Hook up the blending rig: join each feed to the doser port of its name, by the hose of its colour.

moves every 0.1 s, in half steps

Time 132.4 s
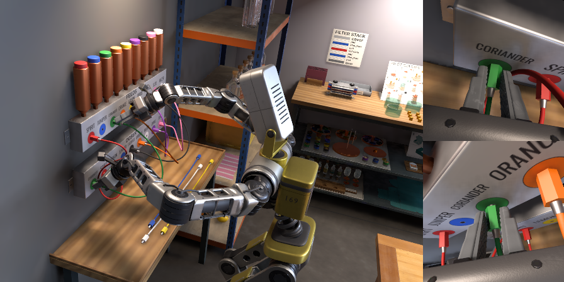C528 R430665589417552482522562575017e530656643 L419713555433567531531487594017e495672478

R467506517470504514500e501518531
R477504511479504510500 L496504501e502494500
R489502506489506506500 L498502502
R496500501 L500500500
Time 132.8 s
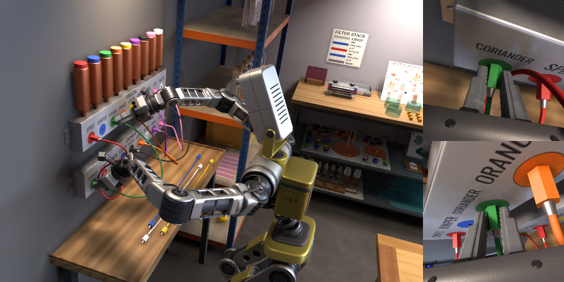C528 R430665590414544475519574564017e531658648 L419713555432567531531488594017e495671478

R500500498499502504500 L502500498
R503498497
L502500498
hold
hold
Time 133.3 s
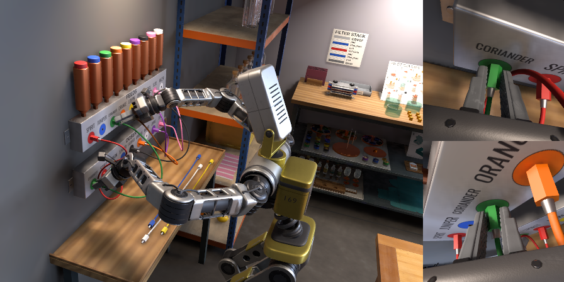C528 R430665590413543476519575564017e531657649 L419713555432567531531488594017e495671477

hold
R491502504504500499500
R481504512511500496500
R474506517522500495500
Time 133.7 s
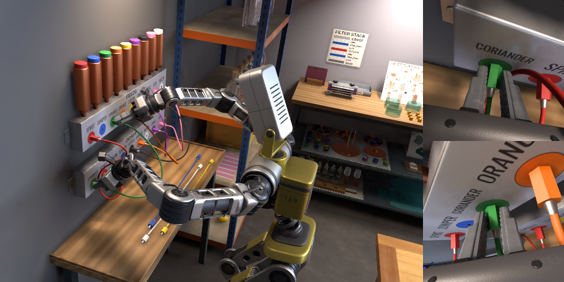C528 R430665590414546477520571568017e531657647 L419713555432567531531488594017e495672478

R467508519528502494500
R467508519532504493500
R471508518532506495500
R481504514523506499500
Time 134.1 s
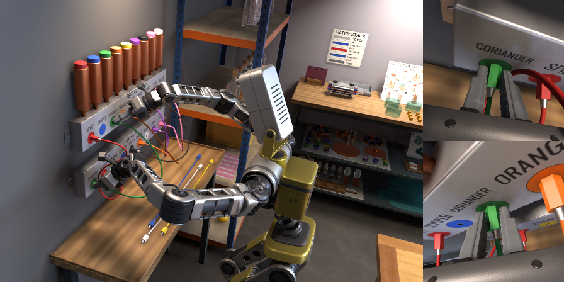C528 R429665590418556487524554581017e529655639 L419713555432566531531488594017e495672478

R492502508514504503500
R500500502
R506498499
R507498497
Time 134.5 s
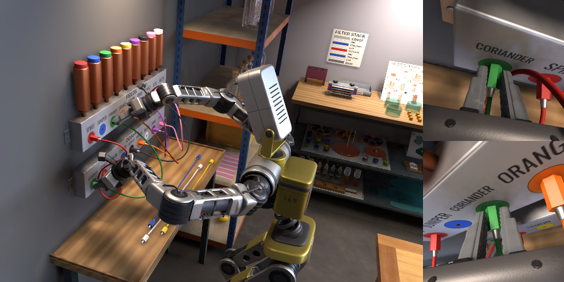C528 R429665589418556490525551582017e530654638 L419713555432566531531488594017e495671477

hold
hold
R507498497500500500510 L502500498500500500510
R507498497500500500507 L504500499498500500507
hold
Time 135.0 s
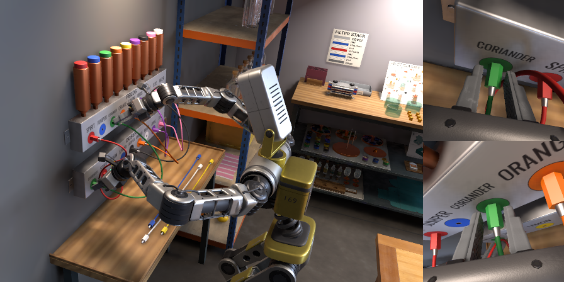C528 R430665589417556490525551582024e530654638 L419713555432567531531488594025e496672477

L500498502
R503498503 L500496500
R512494503 L505488497
R526484502e515478514 L511476494
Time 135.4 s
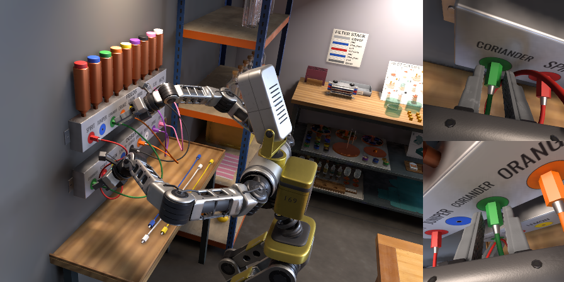C528 R431664589417556491525551583024e531653639 L420712554432567531531488594024e496671477

R543478499500502498500 L516464491500498500500
R564476496503508497500 L531460488498498500500
R584482490502516492500 L548464486496496499500
R596488490503522488500 L566464480494496499500
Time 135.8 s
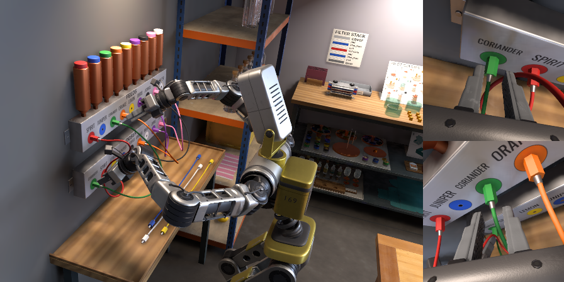C528 R445660588419558496531549581024e536645642 L426705552432567529530490595024e499670473

R599496497505526487500e537454492 L580458471495496497500
R595502507505528485500e537458492 L587452468497496497500
R589508515505528485500e531466497 L585446467497496497500
R583516522503528486500e528474504 L581440469497494495500
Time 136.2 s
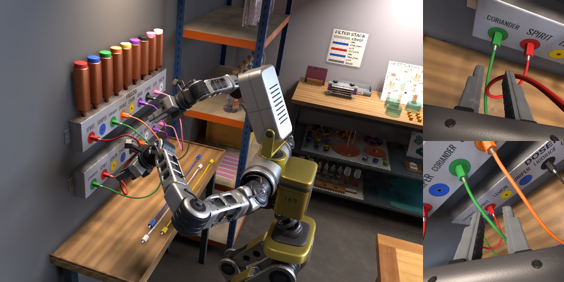C528 R465660589426565514551543575024e544637642 L444694545432569524527492596024e507670466

R579522530503528486500e527480508 L579436468497490495500
R580526538503528486500e526482512 L578442470495486495500
R584534545505530487500 L577452474493482494500
R585540549505530487500 L574466479491476494500e510458510
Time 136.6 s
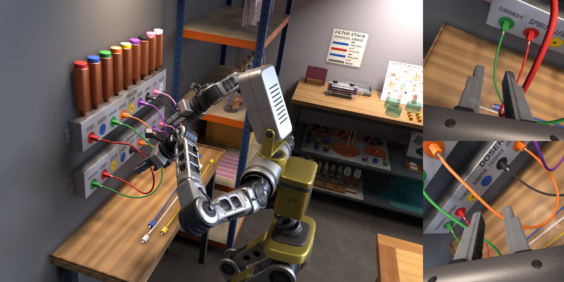C528 R483666597436571530569536563024e550633645 L461682539432572516517495598024e511667464

R581546551505532487500 L569482486491472494500
R578552554505532487500 L562494495489468494500
R574556555505532487500e518494518 L557504500489466494500
R570560556507530487500e531482509 L552510505489466495500
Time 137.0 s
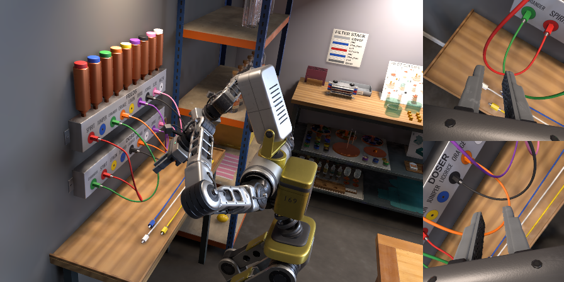C528 R500677608451574546584527546024e554631649 L475680537434575495494502600024e511655470

R568562556508530490500e527484506 L549516509491464496500
R565564557508532490500e514496509 L544524512493464496500
R561566558508532490500e502504511 L538530514493466496500
R557568558510532490500e494508511 L535536516492466498500
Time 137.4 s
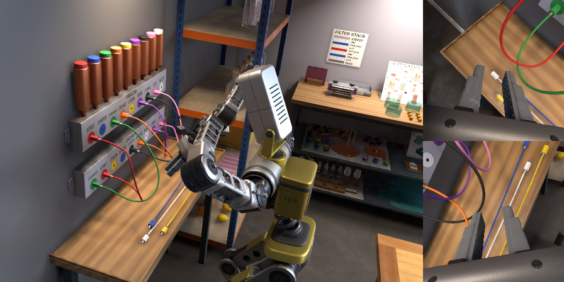C528 R514690621469574560595518527024e558630651 L484685540439575473469508595024e509643482

R555570557510532490500e488512510 L533542516492466500500e491454576
R552572561510530490500e483516511 L531546517493466503500e503452579
R548572560510530490500e479518512 L527550516495468503500e503458580
R546572561510530490500e475524513 L526554514495470505500e494474583
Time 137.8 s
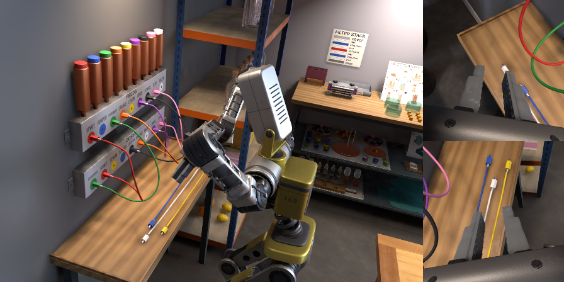C528 R525706634489570570599510505024e555633654 L491694543447572455446513583024e509634500

R544574563510530492500e474530517 L524560511496470509500
R541574566508530493500e474534523 L520564511495472511500
R536572567508528493500e478536528 L518568510497474512500
R532572568505526495500e480550543 L515570505499478514500
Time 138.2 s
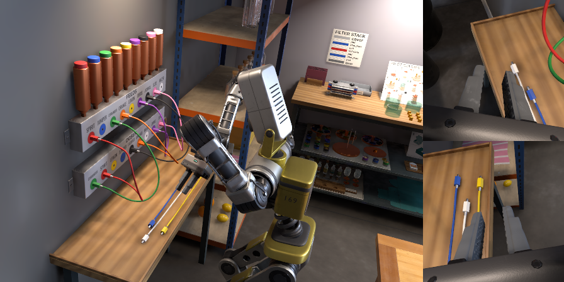C528 R534722648509565575599505484024e549640658 L496708545452566442429510570024e505632519

R529570572504524499500e490554553 L510572500499480516500
R526568577503522503500 L506574499500482518500
R519564580501518506500 L500576498504482521500
R510556584499512514500e540554578 L491576494505484522500e470552563
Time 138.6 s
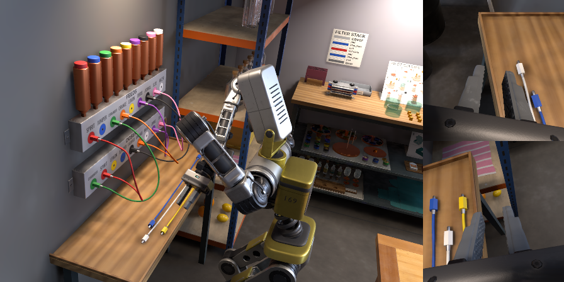C528 R540737664521564574594506468024e550651670 L497724545452559435419500559024e501639537

R503550591500508520500e566570599 L483576494507486524500e470556553
R491544596501502525500e583578596 L472572496511486525500e476552544
R477532597506498528500e591574579 L459564501515484526500e481544531
R457520591512494531500e577570558 L445554508519482525500e474544507
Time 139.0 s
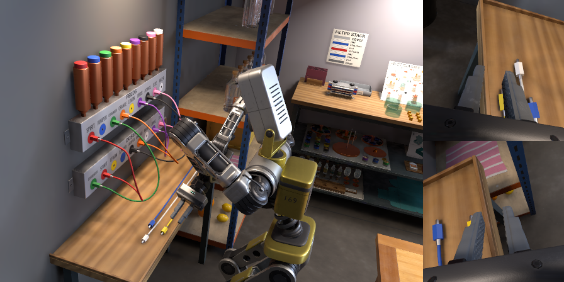C528 R539746685512566574591523465024e566666690 L491740544449555433415480548024e495650547

R438512585516490530500e557564539 L435542518520480523500e462550479
R422504565516490528500e524556522 L432532532520480519500e464548476
R410502536513492523500e485546503 L434526549521482515500e477540491
R418500502511494517500e461538493 L452518561516486512500e482542500
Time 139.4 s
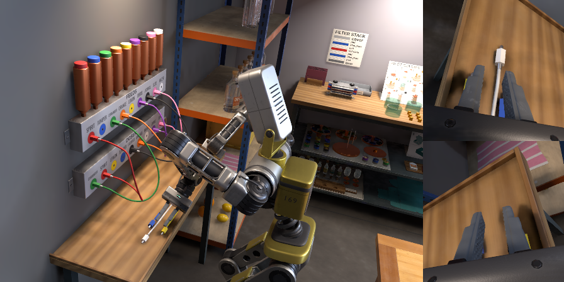C528 R524749698496559581586543473024e572678695 L477747551451557434413462531024e489660544

R437502472e448528484 L476510564e490540516
R460502460501498504500 L494506554502498500500
R476500468 L502502539
R490500481 L502502521
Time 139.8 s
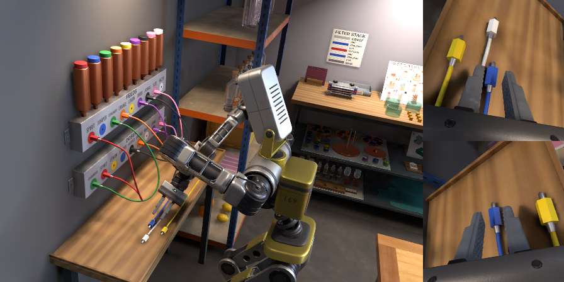C528 R514749692492557582585547475024e563682692 L474749562452558434413459526024e488667548

hold
R498500498
hold
hold
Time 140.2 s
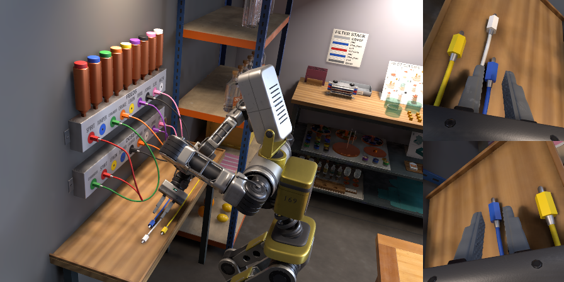C528 R514749691492557582585547475024e562683691 L474749563452558434413459527024e488667549

R499502504499500496500 L498500500500500498500
R498504508498500491500 L495504497499500494500
R495506511495500487500 L492508492497500487500
R495508515492500480500 L488512487494500480500
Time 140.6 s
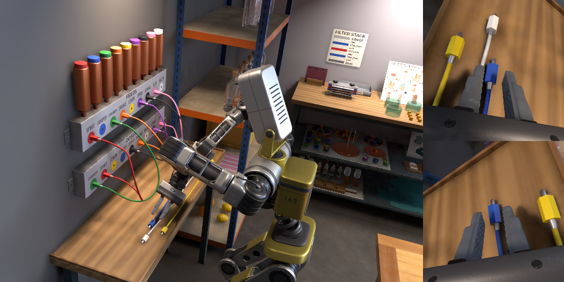C528 R513750693497559580588540474024e561682691 L473750562456561433410465527024e487667547

R493512521492500472500 L483514486493500476500
R492516525489500467500 L481514486494500472500
R492516519489500465500 L484516488492500470500
R494514509491500467500 L491514494492502470500
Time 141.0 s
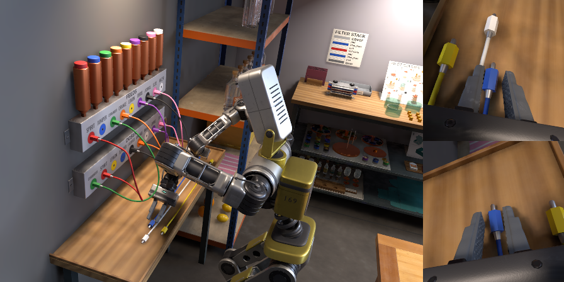C528 R511754698512564576595515472024e559683690 L469754559470565430405487529024e485671543

R495512503492500472500 L494512499493502476500
R498508502493500478500 L496508501494500482500
R498506502497500487500 L489506504496500489500
R500506502499500494500 L485504505
